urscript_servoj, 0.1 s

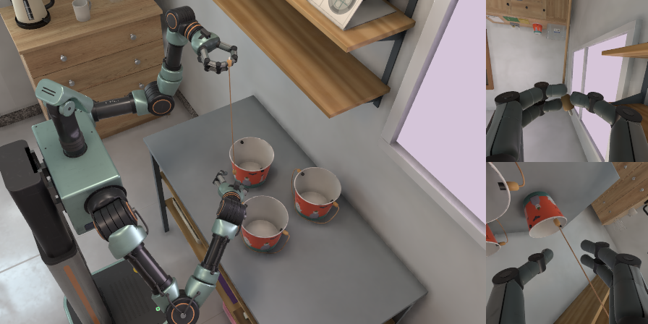R joints 12 51 128 89 -67 -87, 486 -178 300, 44 76 -49, -67 63 38, 38, tips 0 -28 146, 12 27 146, -12 27 146. L joints 84 -12 84 64 -96 -102, 533 -71 699, 20 -96 -18, 98 20 0, 6, tips 0 13 129, 12 -8 130, -12 -13 131. Torso joints 696. Base. Camera -13 -1003 1576, 35 53 -77, 86 -51 4
servoj([0.2129, 0.8849, 2.2338, 1.5468, -1.1631, -1.5169]) # right
rq_move(178) # right
set_thumb([0.000, -0.028, 0.146]) # right
set_index([0.012, 0.027, 0.146]) # right
set_middle([-0.012, 0.027, 0.146]) # right
servoj([1.4618, -0.2136, 1.4579, 1.1192, -1.6755, -1.7863]) # left
rq_move(243) # left
set_thumb([0.000, 0.013, 0.129]) # left
set_index([0.012, -0.008, 0.130]) # left
set_middle([-0.012, -0.013, 0.131]) # left
set_torso([0.696])
set_base([0.000, 0.000, 0.0000])

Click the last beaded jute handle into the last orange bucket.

rq_move(177) # right
rq_move(250) # left
set_thumb([0.000, 0.011, 0.128]) # left
set_middle([-0.012, -0.009, 0.129]) # left
